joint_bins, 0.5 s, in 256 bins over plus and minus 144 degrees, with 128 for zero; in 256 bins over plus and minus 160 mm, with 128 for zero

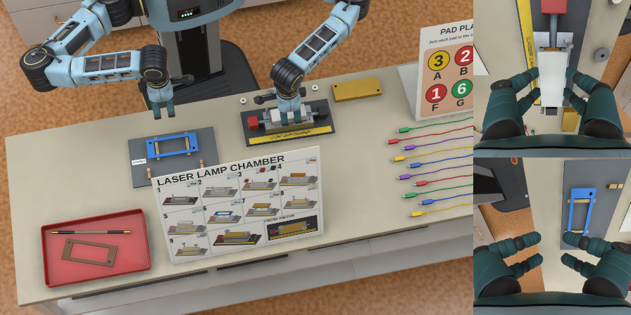R joints 102 62 -80 129 -72 102 -99, 352 -200 938, 0 0 -100, 98 -21 0, 26, tips 19 -21 109, 19 21 109, -19 21 109, -19 -21 109. L joints 96 34 -89 98 -87 96 -127, 474 121 873, 1 7 -100, -98 20 0, 33, tips 19 25 130, 19 -25 131, -19 -25 131, -19 24 131. Torso joints 560. Base. Camera 1239 -310 2625, -36 13 -92, 36 93 -1

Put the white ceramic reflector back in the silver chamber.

128 128 128 128 128 128 128 59 128 128 128 128 128 128 128 128 128 128 128 128 126 130 129 129 128 125 126 41 128 128 128 128 128 128 128 128 128 128 128 128 128 128 128 128
